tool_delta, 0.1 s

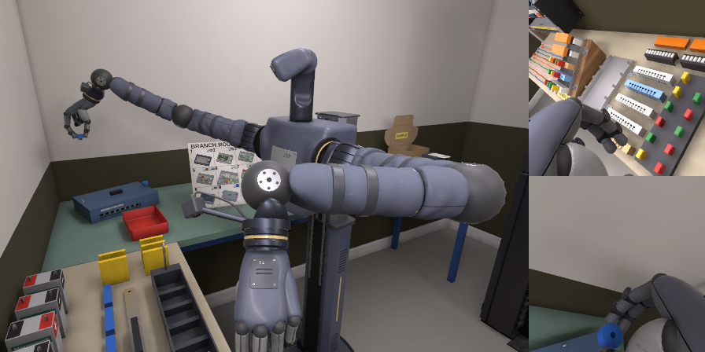R -685 205 1124, 1 100 -1, -100 1 -8, 19, tips 14 29 124, 24 64 125, 7 63 125, -10 43 56, -22 42 51. L -13 344 307, -1 100 5, 0 -5 100, 30, tips 15 -24 124, 24 -70 125, 6 -70 125, -10 -40 66, -21 -39 59. Base. Camera 547, 0 31 95, 100 -1 0

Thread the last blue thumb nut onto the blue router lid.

R476535524499499515485t502513496i498491497m500496498r500499500l500500500 L500500500500500500501t500499500i500500500m500500500r500500500l501500500 B500500500
